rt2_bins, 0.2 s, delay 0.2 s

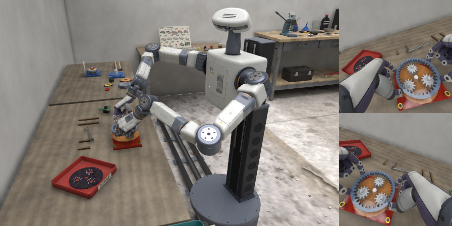R 582 -179 77, 6 36 -93, 97 -24 -2, 28, tips 13 15 125, 19 80 126, 6 34 76, -9 33 67, -19 34 60. L 601 -50 78, -4 -36 -93, -100 4 3, 27, tips 13 -16 125, 19 -80 126, 6 -34 76, -9 -33 67, -20 -35 60. Base. Camera 835 1022 705, -36 -83 -44, -92 40 -1

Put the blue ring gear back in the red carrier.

0 125 129 127 128 134 129 222 128 128 128 128 128 128 128 128 128 128 128 128 128 128 128 125 128 128 129 133 128 224 128 128 128 128 128 128 128 128 128 128 128 128 128 128 128 128 128 128
